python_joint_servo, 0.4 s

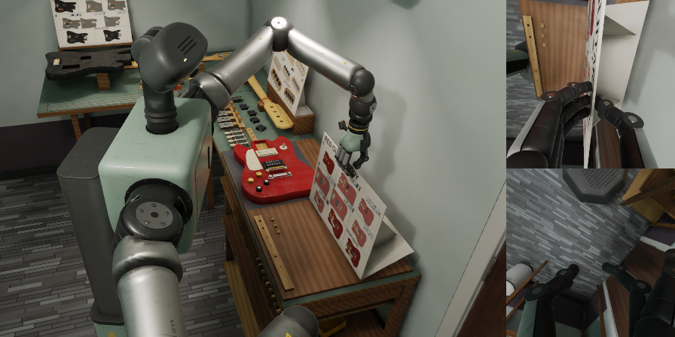R joints 71 74 -91 134 -79 -18 93, 329 -322 152, 0 0 -100, 57 82 0, 34, tips 0 -27 145, 23 102 129, 0 25 147, -23 102 130. L joints 127 47 -136 98 -70 21 -25, 543 361 311, 0 1 -100, 94 35 1, 0, tips 0 9 144, 23 -6 145, 0 -6 146, -23 -6 145. Torso joints 865. Base. Camera 286 -788 1122, -4 81 -59, 100 6 2
right.servo_j([1.234, 1.296, -1.585, 2.345, -1.385, -0.308, 1.626])
right.gripper.move(0.034)
right.move_thumb(0.000, -0.027, 0.145)
right.move_index(0.023, 0.102, 0.129)
right.move_middle(0.000, 0.025, 0.147)
right.move_ring(-0.023, 0.102, 0.130)
left.servo_j([2.225, 0.826, -2.378, 1.708, -1.219, 0.373, -0.441])
left.gripper.move(0.000)
left.move_thumb(0.000, 0.009, 0.144)
left.move_index(0.023, -0.006, 0.145)
left.move_middle(0.000, -0.006, 0.146)
left.move_ring(-0.023, -0.006, 0.145)
torso.move(0.865)
base.move(0.000, 0.000, 0.000)

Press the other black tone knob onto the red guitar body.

right.servo_j([1.236, 1.298, -1.584, 2.346, -1.387, -0.306, 1.627])
right.move_index(0.023, 0.102, 0.130)
right.move_ring(-0.023, 0.102, 0.129)
left.servo_j([2.182, 0.844, -2.333, 1.706, -1.236, 0.339, -0.447])
left.move_thumb(0.000, -0.013, 0.131)
left.move_index(0.023, 0.007, 0.139)
left.move_middle(0.000, 0.008, 0.139)
left.move_ring(-0.023, 0.007, 0.139)
